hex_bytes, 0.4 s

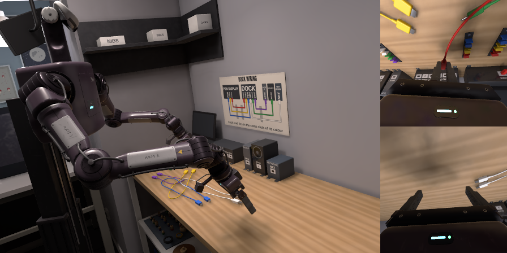R 106 463 800, 41 90 14, -33 1 94, 110. L -48 469 1441, 45 88 13, -28 0 96, 12. Base. Camera 554, -3 22 98, 99 15 0

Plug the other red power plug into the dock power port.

8008008008008008000006FC9238BE6DF8055C2FFF800800800
